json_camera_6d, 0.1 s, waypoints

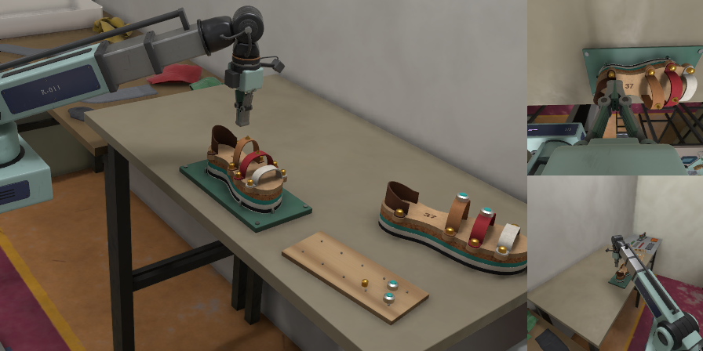R -50 -132 1584, -7 88 48, 61 41 -67, 0. Base. Camera 795, 7 -87 -48
{"arm": {"position": [-0.050, -0.132, 1.584], "rotation": [0.788, -0.246, 0.565, 0.613, 0.412, -0.675], "gripper": 0.000}, "base": [0.000, 0.000, 0.000]}

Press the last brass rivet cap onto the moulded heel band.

{"arm": {"position": [-0.020, -0.127, 1.532], "rotation": [0.726, -0.284, 0.626, 0.684, 0.387, -0.619], "gripper": 0.024}, "base": [0.000, 0.000, 0.000]}
